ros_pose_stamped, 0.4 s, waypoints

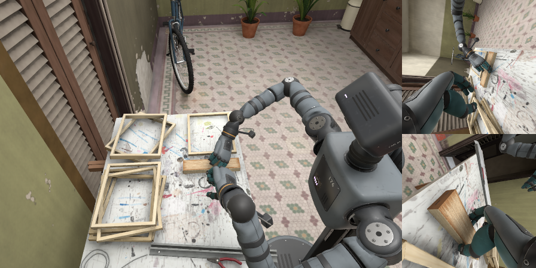R 424 -252 19, 59 0 -81, 1 100 0, 52, tips 15 10 124, 23 76 125, 6 77 125, -10 40 66, -22 39 59. L 445 -22 205, 52 -30 -80, 35 93 -12, 24, tips 15 -27 125, 23 -66 125, 6 -66 125, -10 -41 66, -22 -39 59. Camera 481 420 896, -1 -70 -72, -100 4 -2
right_pose: {position: {x: 0.4244, y: -0.2520, z: 0.0188}, orientation: {x: 0.003, y: 0.951, z: 0.001, w: 0.309}}
right_gripper: {position: 0.0519}
right_thumb: {thumb_x: 0.0153, thumb_y: 0.0098, thumb_z: 0.1243}
right_index: {index_x: 0.0233, index_y: 0.0765, index_z: 0.1252}
right_middle: {middle_x: 0.0063, middle_y: 0.0771, middle_z: 0.1251}
right_ring: {ring_x: -0.0100, ring_y: 0.0402, ring_z: 0.0656}
right_little: {little_x: -0.0216, little_y: 0.0391, little_z: 0.0593}
left_pose: {position: {x: 0.4453, y: -0.0223, z: 0.2053}, orientation: {x: 0.150, y: 0.936, z: -0.113, w: 0.297}}
left_gripper: {position: 0.0239}
left_thumb: {thumb_x: 0.0154, thumb_y: -0.0271, thumb_z: 0.1248}
left_index: {index_x: 0.0235, index_y: -0.0662, index_z: 0.1251}
left_middle: {middle_x: 0.0062, middle_y: -0.0659, middle_z: 0.1249}
left_ring: {ring_x: -0.0099, ring_y: -0.0407, ring_z: 0.0658}
left_little: {little_x: -0.0215, little_y: -0.0387, little_z: 0.0595}

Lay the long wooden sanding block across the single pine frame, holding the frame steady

right_pose: {position: {x: 0.4242, y: -0.2527, z: 0.0210}, orientation: {x: 0.002, y: 0.951, z: 0.000, w: 0.309}}
right_gripper: {position: 0.0341}
right_thumb: {thumb_x: 0.0164, thumb_y: 0.0352, thumb_z: 0.1211}
right_index: {index_x: 0.0222, index_y: 0.0622, index_z: 0.1231}
right_middle: {middle_x: 0.0055, middle_y: 0.0634, middle_z: 0.1219}
right_ring: {ring_x: -0.0100, ring_y: 0.0401, ring_z: 0.0603}
right_little: {little_x: -0.0205, little_y: 0.0401, little_z: 0.0553}
left_pose: {position: {x: 0.4452, y: -0.0275, z: 0.2029}, orientation: {x: 0.145, y: 0.938, z: -0.114, w: 0.294}}
left_gripper: {position: 0.0242}
left_thumb: {thumb_x: 0.0152, thumb_y: -0.0269, thumb_z: 0.1250}
left_index: {index_x: 0.0235, index_y: -0.0663, index_z: 0.1250}
left_middle: {middle_x: 0.0065, middle_y: -0.0654, middle_z: 0.1250}
left_ring: {ring_x: -0.0099, ring_y: -0.0407, ring_z: 0.0653}
left_little: {little_x: -0.0213, little_y: -0.0387, little_z: 0.0594}
